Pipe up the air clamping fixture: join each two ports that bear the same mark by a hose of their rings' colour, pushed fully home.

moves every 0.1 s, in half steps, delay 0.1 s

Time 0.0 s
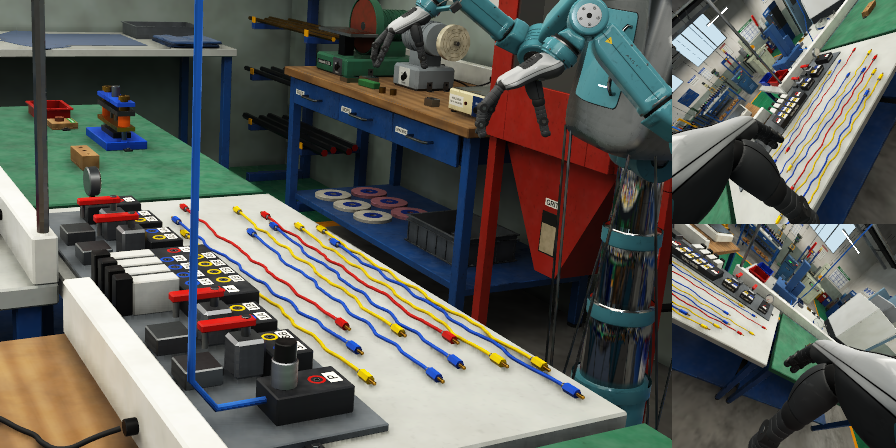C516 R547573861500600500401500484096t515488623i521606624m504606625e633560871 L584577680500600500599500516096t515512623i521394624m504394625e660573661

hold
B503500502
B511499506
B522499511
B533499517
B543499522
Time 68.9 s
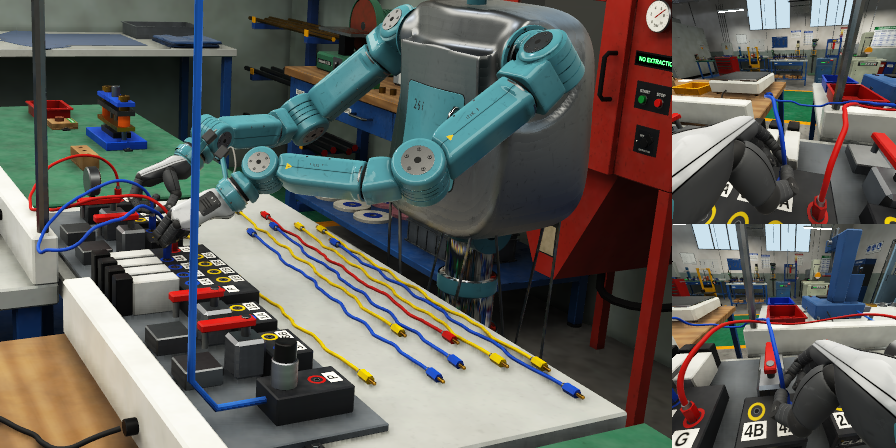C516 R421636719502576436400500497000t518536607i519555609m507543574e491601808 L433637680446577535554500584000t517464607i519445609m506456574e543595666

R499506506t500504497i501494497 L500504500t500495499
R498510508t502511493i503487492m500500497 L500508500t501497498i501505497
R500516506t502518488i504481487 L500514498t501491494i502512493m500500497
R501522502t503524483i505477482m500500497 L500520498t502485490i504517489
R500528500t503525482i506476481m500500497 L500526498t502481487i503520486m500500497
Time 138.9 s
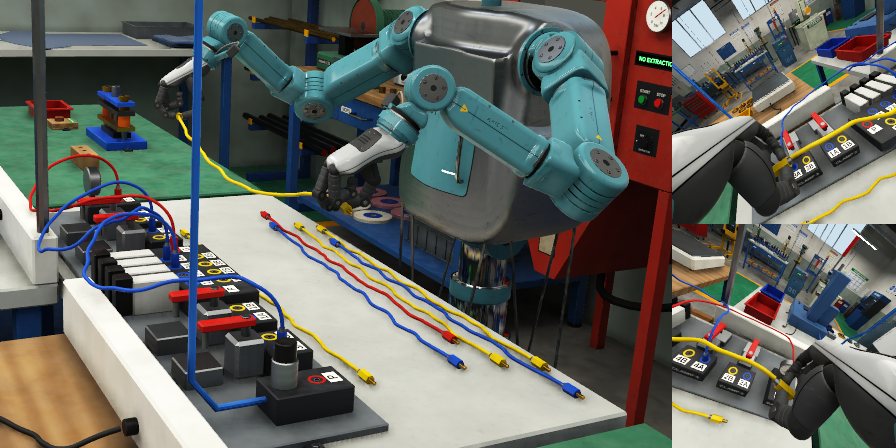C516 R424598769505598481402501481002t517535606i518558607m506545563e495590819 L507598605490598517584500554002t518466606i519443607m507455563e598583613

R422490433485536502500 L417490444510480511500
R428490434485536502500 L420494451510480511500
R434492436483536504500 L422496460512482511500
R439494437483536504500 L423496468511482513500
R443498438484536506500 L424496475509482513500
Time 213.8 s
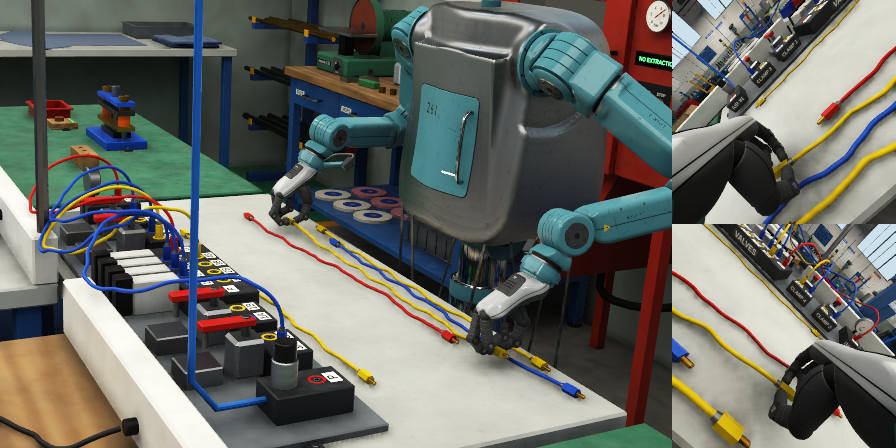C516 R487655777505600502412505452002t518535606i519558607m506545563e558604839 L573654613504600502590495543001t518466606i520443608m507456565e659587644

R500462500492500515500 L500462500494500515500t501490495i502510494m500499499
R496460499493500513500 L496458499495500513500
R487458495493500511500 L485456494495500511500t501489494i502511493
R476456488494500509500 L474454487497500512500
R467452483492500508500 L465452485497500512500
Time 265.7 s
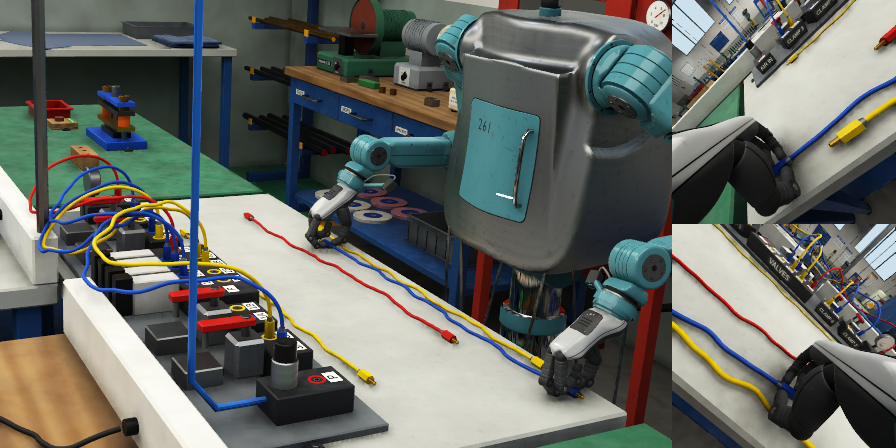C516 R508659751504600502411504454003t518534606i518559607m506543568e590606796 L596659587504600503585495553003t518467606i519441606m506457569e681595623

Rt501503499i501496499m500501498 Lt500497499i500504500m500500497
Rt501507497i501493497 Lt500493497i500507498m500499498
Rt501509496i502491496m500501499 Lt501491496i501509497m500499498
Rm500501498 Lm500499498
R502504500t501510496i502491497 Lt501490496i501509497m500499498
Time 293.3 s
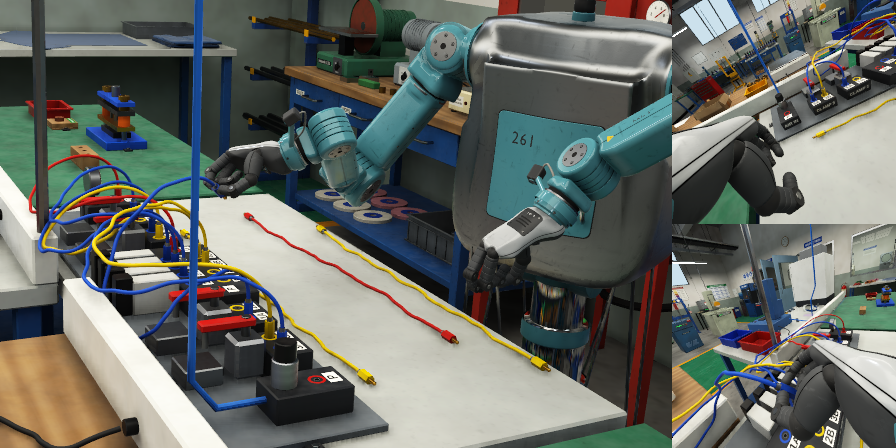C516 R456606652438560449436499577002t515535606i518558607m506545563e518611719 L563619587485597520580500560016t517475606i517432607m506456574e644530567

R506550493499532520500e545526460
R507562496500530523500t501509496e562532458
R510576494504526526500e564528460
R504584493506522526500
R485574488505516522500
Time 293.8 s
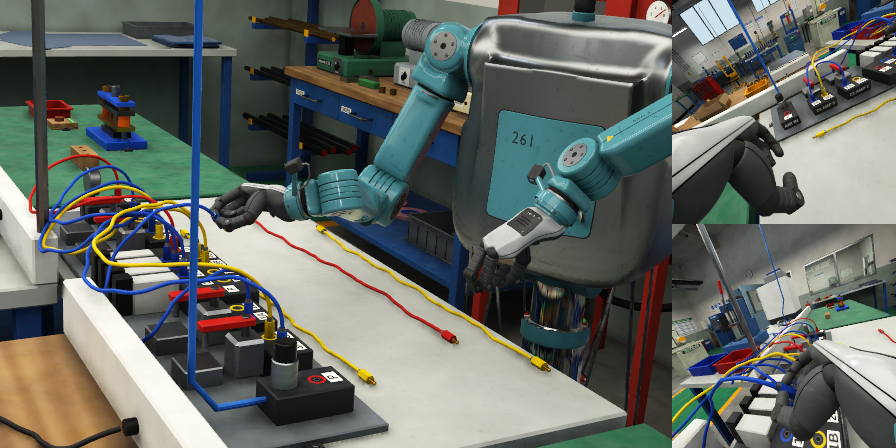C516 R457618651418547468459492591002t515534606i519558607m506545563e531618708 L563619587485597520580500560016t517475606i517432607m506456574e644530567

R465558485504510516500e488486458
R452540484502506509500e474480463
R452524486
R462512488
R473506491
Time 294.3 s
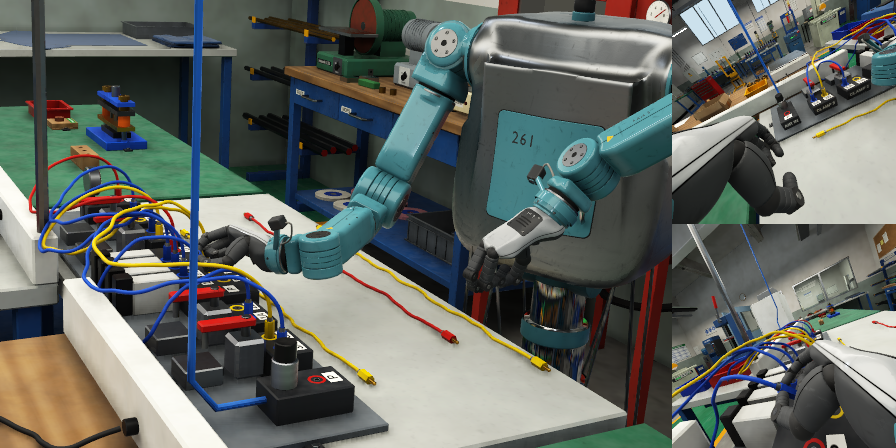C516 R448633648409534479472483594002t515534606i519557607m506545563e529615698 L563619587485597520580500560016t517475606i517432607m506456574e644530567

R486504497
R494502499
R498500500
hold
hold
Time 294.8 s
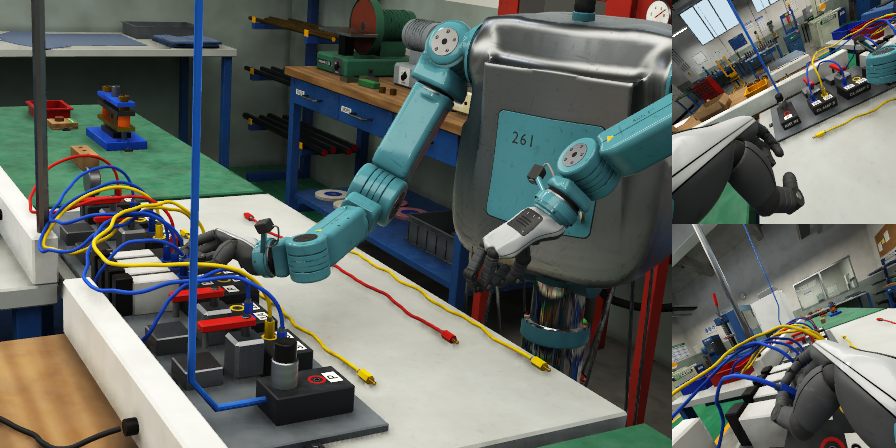C516 R444634646409535479471483594002t515534606i519557607m506545563e527613695 L563619587485597520580500560016t517475606i517432607m506456574e644530567

hold
Rt502509496
hold
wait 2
R498506501488500497500
R497512503477500492500
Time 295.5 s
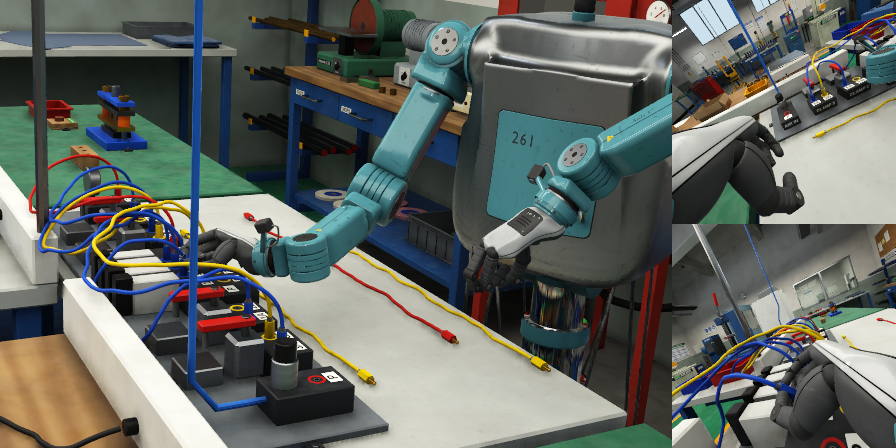C516 R444634646409535479471483594002t515534606i519557607m506545563e527613695 L563619587485597520580500560016t517475606i517432607m506456574e644530567

R497514503471500491500
R497514503471500493500
R498514501483500496500
R500516502494500499500
R501516502
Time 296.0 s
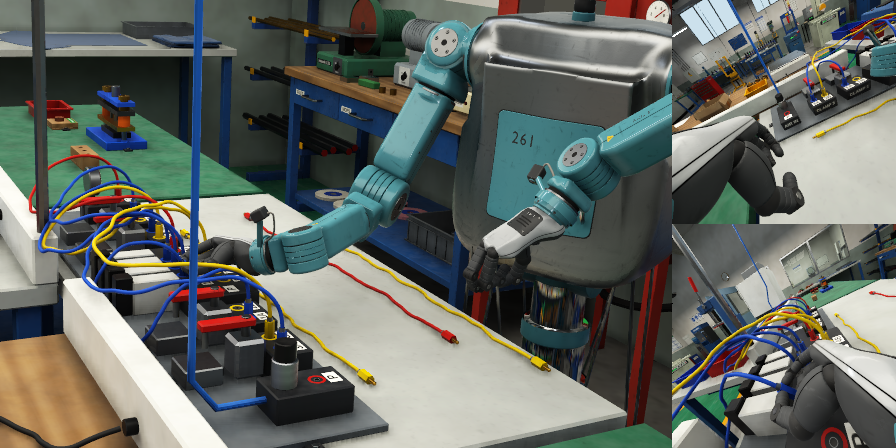C516 R444638647411535471471505596002t515534606i519557607m506545563e528615698 L563619587485597520580500560016t517475606i517432607m506456574e644530567

R503514503
R503510503
R501508502
hold
hold
Rt502508497i502492496m500500499
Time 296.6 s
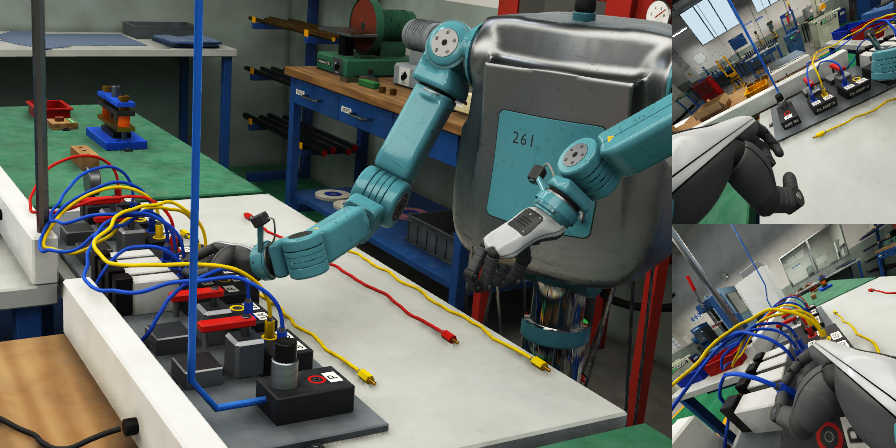C516 R444640647411535471471505596002t516534606i519557607m506545563e529615697 L563619587485597520580500560016t517475606i517432607m506456574e644530567

Rt501506497i501494496
R503504505502500499500t501505498i500495497
R507500506i500496498
R510500509505500497500t501504498
R510500509505500497500t500504498i501496498
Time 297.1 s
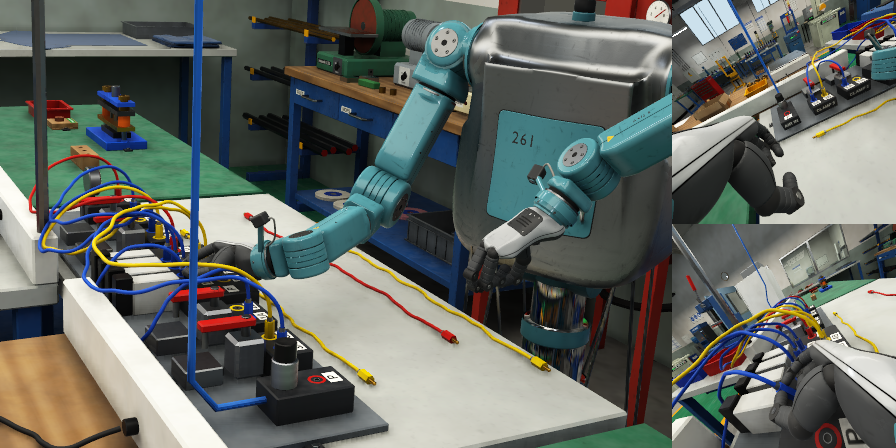C516 R444639648411536472471504596003t517534607i519558607m506545562e529615698 L563619587485597520580500560016t517475606i517432607m506456574e644530567

R512500509505500497500
R512500509505500497500t499503498i500497498
R511502507505500497500m500500501
R509502506504500499500
R507502506
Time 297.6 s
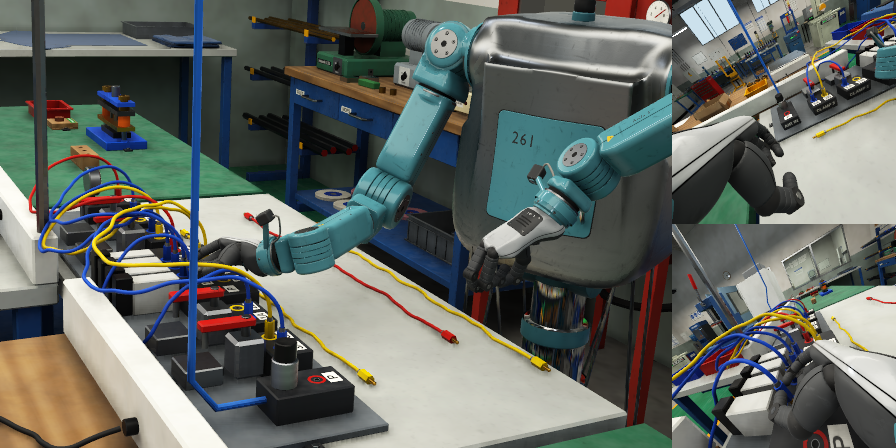C516 R447639649412539473471501596003t517533607i519558607m506545562e530616700 L563619587485597520580500560016t517475606i517432607m506456574e644530567

hold
hold
Rm500500501
hold
hold
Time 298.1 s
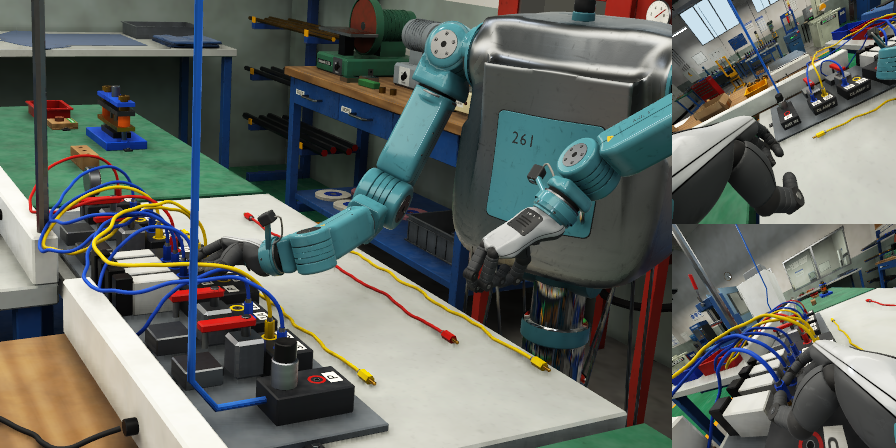C516 R448639650412539473471500596003t518533607i518558607m506545563e531616701 L563619587485597520580500560016t517475606i517432607m506456574e644530567

R502502500t499508496i501493496m500499501
R502502499t500514493i502488493
R502506499t501518490i503484490
R502510499m500501499
R502514499t501518489
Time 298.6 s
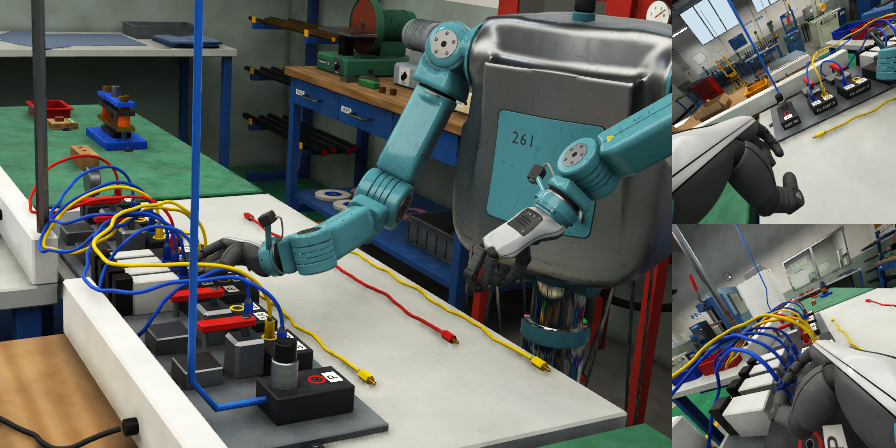C516 R448639650412539474471500596002t518533607i518558607m506544565e531616700 L563619587485597520580500560016t517475606i517432607m506456574e644530567

R502516499
R502516499t500518489m500500499
R502512499
hold
hold
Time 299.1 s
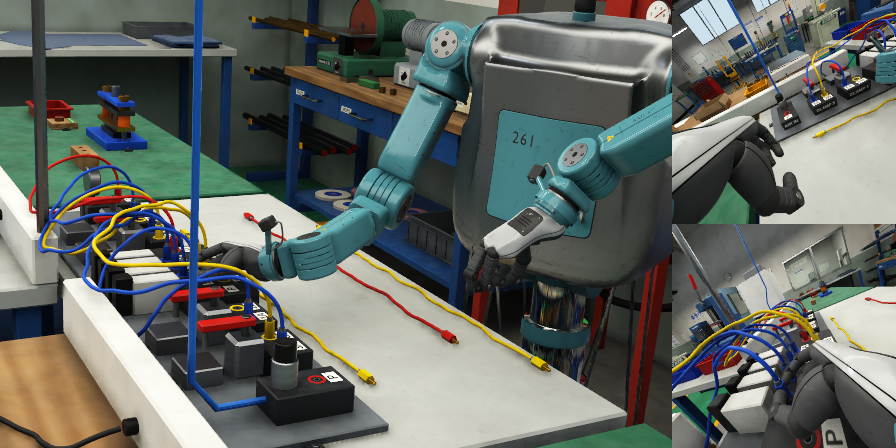C516 R448641650412539474471500596002t518534607i520557607m506545563e531616700 L563619587485597520580500560016t517475606i517432607m506456574e644530567

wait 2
Rt500517490i502485491
R500504500t500509496i501492496
R500500500501500496500t501500500i501500500
R500494500503506486500t500499500i500501500
R499488498504512476500t500498500i500502500
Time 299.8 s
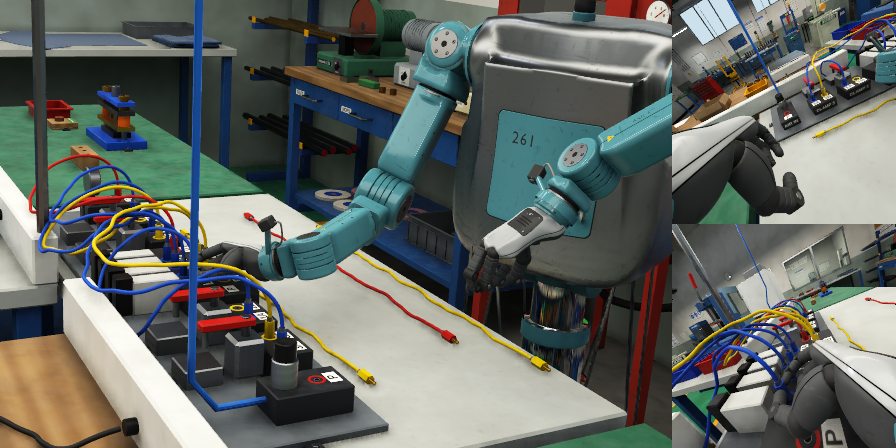C516 R448641650412540474471500596003t518534607i520557607m506545563e531616700 L563619587485597520580500560016t517475606i517432607m506456574e644530567

R497484495505514470500t500498500i500502500
R499484496506514468500t500496500i500503500e482480466
R499484498506514467500t500498500i500503500e478476466
R499486498506514467500
R499486496506514468500i499502500m500499504
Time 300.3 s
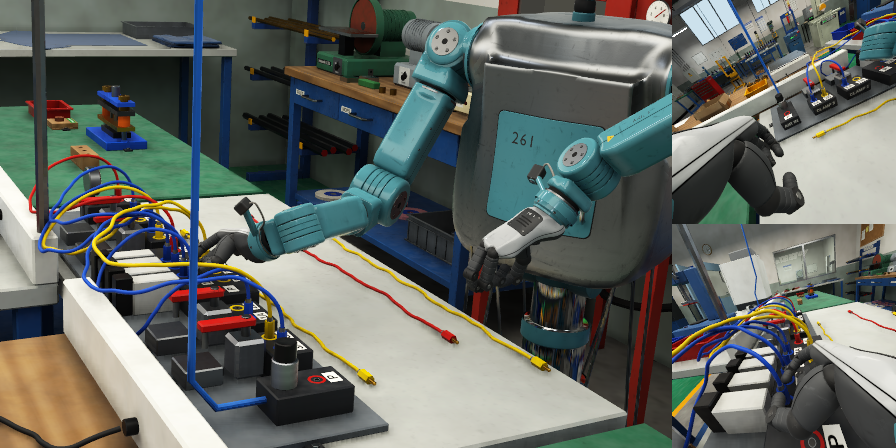C516 R448639650423562486483501599009t518530607i520561607m506545563e527612692 L563619587485597520580500560016t517475606i517432607m506456574e644530567

R500486498505512470500t499500499i498502500m500498507
R500490498505508481500m500498508
Rm500500506
Rm500501504
Rm500501503
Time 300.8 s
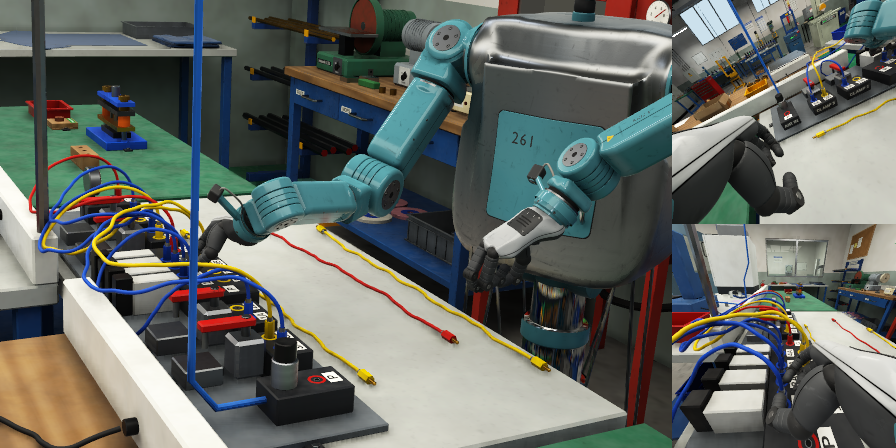C516 R448636649436577495491499600009t517530606i518564607m506543571e524606684 L563619587485597520580500560016t517475606i517432607m506456574e644530567

hold
hold
R494500500t500505500i500495500
R489500501
R491500502
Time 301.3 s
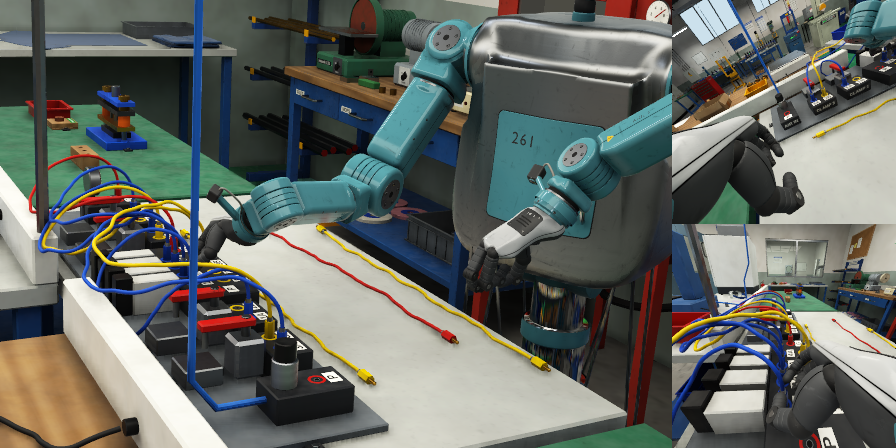C516 R448636649436577495491499600006t517532606i518562608m506544574e523606684 L563619587485597520580500560016t517475606i517432607m506456574e644530567

Ri500495500
Rt500501500
Rt500502500i500495500
Rt500502500i500495500
Rt500503500i500495500
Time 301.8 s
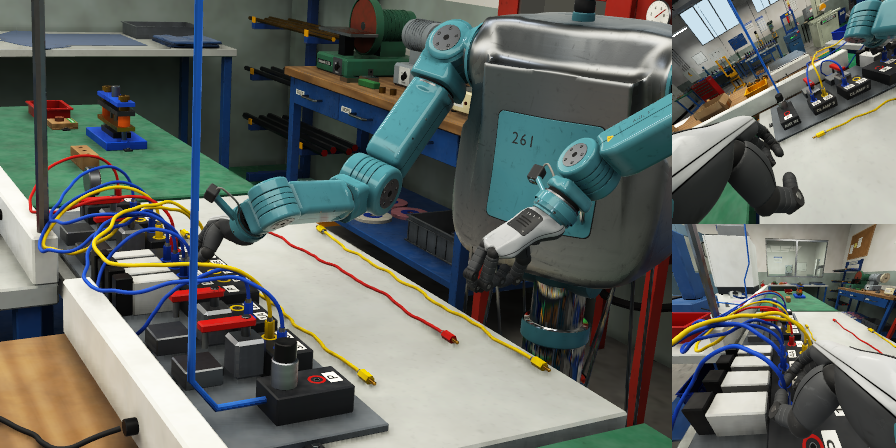C516 R447636650436577495491499600000t517536606i519556608m506544574e523606684 L563619587485597520580500560016t517475606i517432607m506456574e644530567

R502502500t500503500i501495499
R504502501t500504500i500500499
R504506501t500501499i500498499
R504510501t501510494i502489493m500500498
R504516501t503519487i505480486m500500497
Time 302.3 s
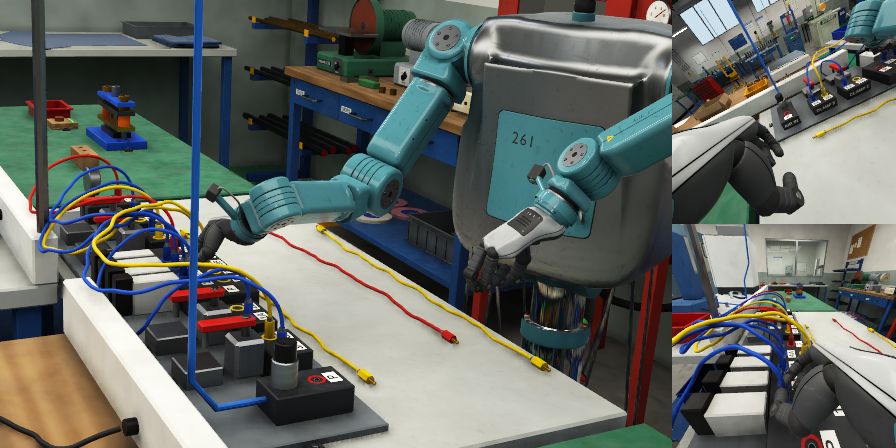C516 R447636650436576495491499600000t518537607i519555609m506544574e523606684 L563619587485597520580500560016t517475606i517432607m506456574e644530567

R502522500t504525481i506476480m500500497
R502526500t503525482i505477481m500500497
R502530500t503523486i505478485m500500497
R502532500t502521487i504479487m500500497
R502532500m500500497
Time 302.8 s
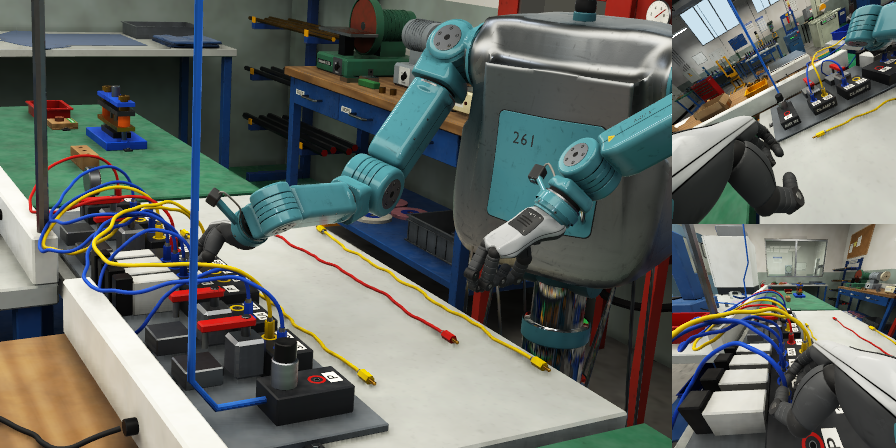C516 R447639650435576495491499600000t519538604i519553606m507544569e524606684 L563619587485597520580500560016t517475606i517432607m506456574e644530567

R504528499t502522487i504479486m500500497
R504528499t502522487i504478486m500500497
Rt502523486i504478485m500500497
R504528501
Rm500501498
R504528501501500496500
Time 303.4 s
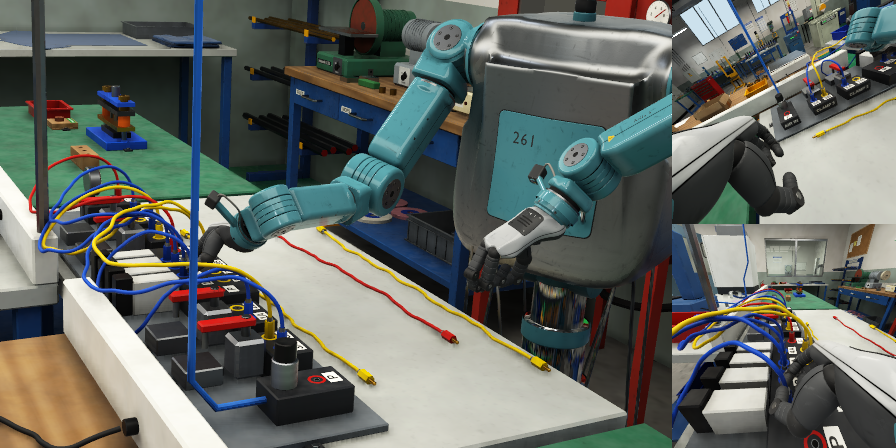C516 R447639650435576495492500600000t519538603i520553605m507545563e524606684 L563619587485597520580500560016t517475606i517432607m506456574e644530567

hold
R504522501
R502514500
R500508500
R500502502
R498500501
Rt503523485i505477484
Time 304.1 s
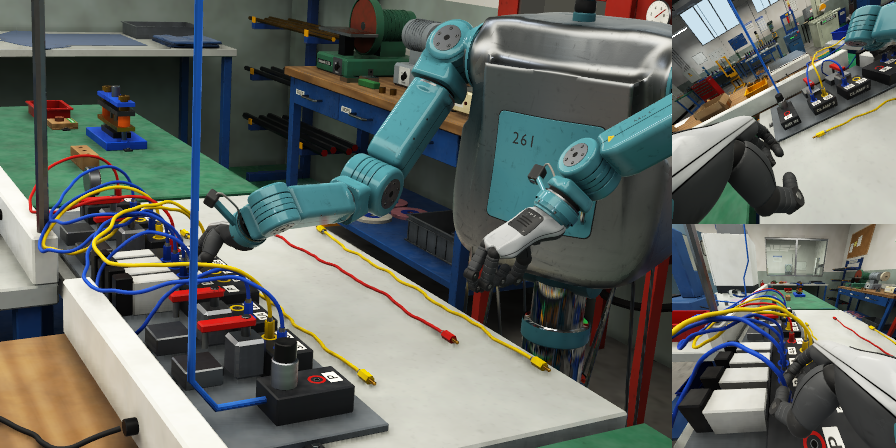C516 R447639650436577495492500600000t519538604i520553606m507545563e523606684 L563619587485597520580500560016t517475606i517432607m506456574e644530567

Rt502521487i504479486
Rt502519489i504481488
Rt501517491i503483490m500500501
Rt501514493i503485492
Rt501512494i503487493m500499502
Rt501509496i502490495m500499503
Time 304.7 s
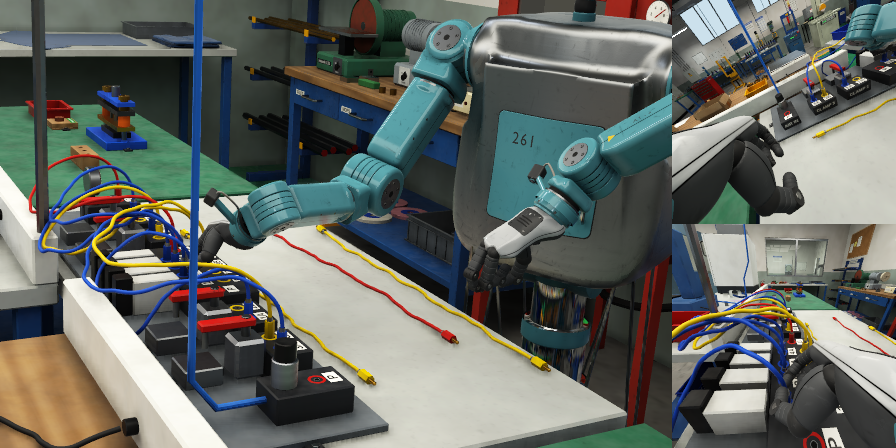C516 R447638650436577495492500600000t518537605i519553607m507545564e523606684 L563619587485597520580500560016t517475606i517432607m506456574e644530567

Rt500508497i501492496m500500502
Rt500502499i501499499m500501503
Rt499493501i499510501m500500504
Rt499489502i498515501
Rt499488502i498515501m500500503
Ri499508500m500499505
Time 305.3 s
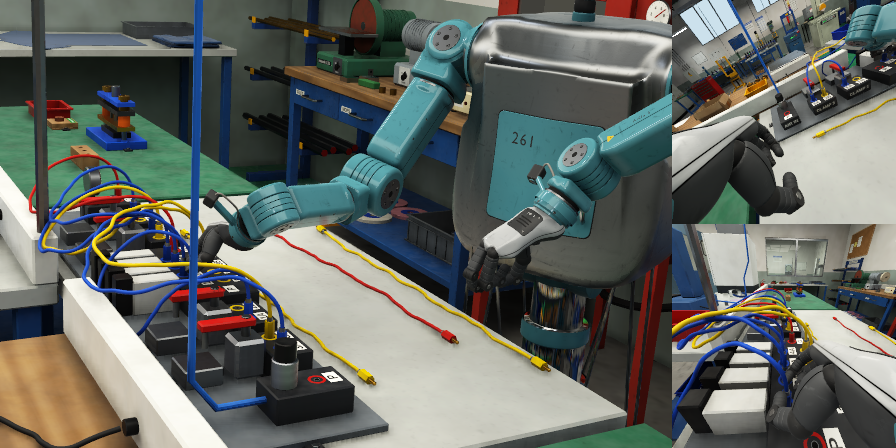C516 R447639650436577495492499600010t517529606i518564608m507544570e523606684 L563619587485597520580500560016t517475606i517432607m506456574e644530567

Rt500498500i500502500
hold
hold
hold
R504496499
R514486501498500500500
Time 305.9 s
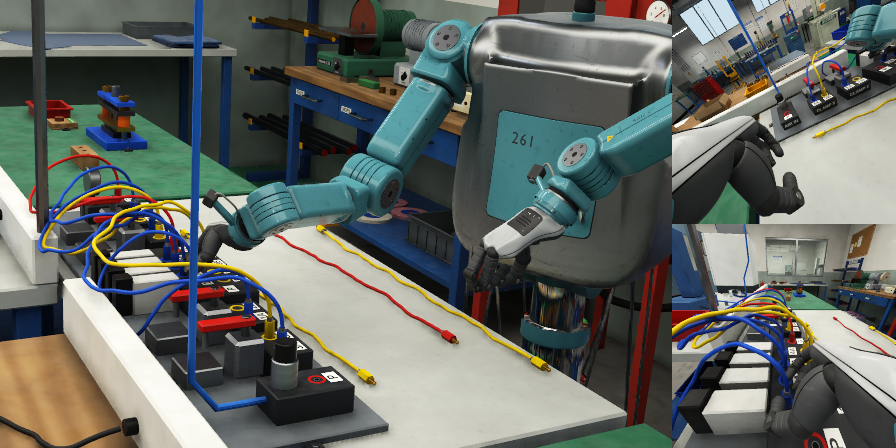C516 R447639650436577495492500600016t517525607i517569608m507543574e523606684 L563619587485597520580500560016t517475606i517432607m506456574e644530567

R524478502
R532470506
R535462507
R539452508
R546442507e527514501
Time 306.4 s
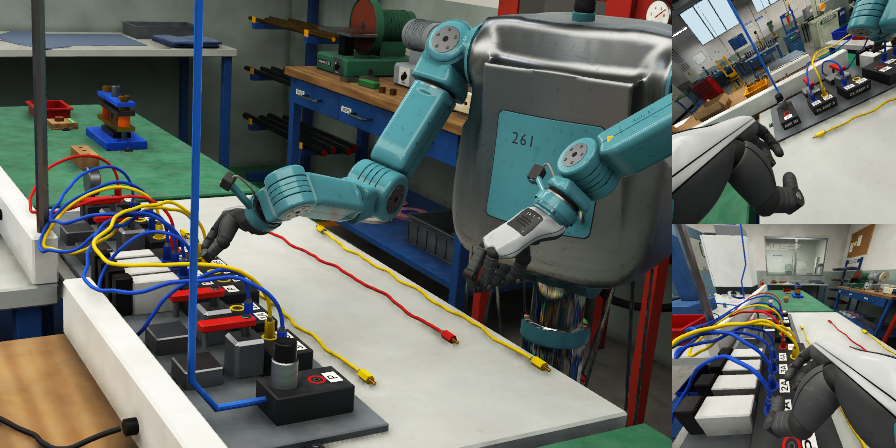C516 R453632651436577494491501600016t517525607i517569608m507543574e526609686 L563619587485597520580500560016t517475606i517432607m506456574e644530567

R549434508e552514480
R551432511500496500500e565514471 L500500500
R551438511500486498500e558514482
R545450509503478495500e543516501
R533468506503470495500e523516516
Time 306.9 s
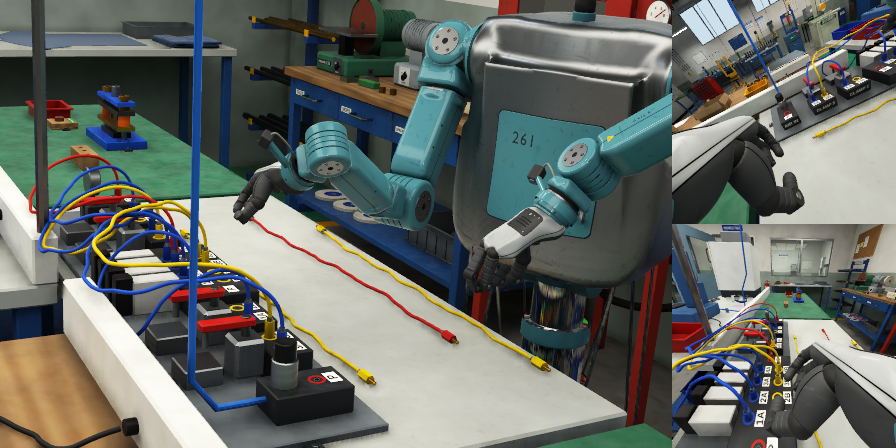C516 R467615653438578489484501599016t517525607i517569608m507543574e538613683 L563619587485597520580500560016t517475606i517432607m506456574e644530567

R522484502503466495500e509516529
R517494498504464493500e504516532
R515498498504464493500
R515502498504464493500
R513504499504464493500
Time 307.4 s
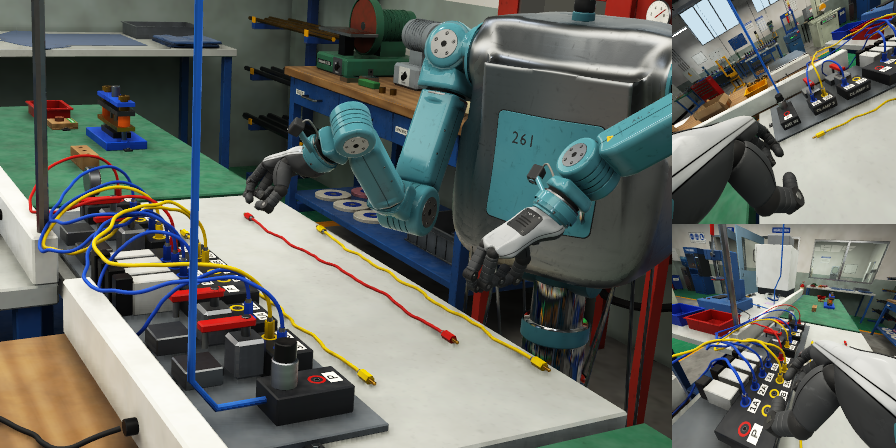C516 R473611653449582474455500589016t517525607i517569608m507543574e542617689 L563619587485597520580500560016t517475606i517432607m506456574e643530567

R511504499504464493500
R511504499503464495500
R511506499505464495500
R511506499505464495500e493508535
R509506496505464495500e489506534
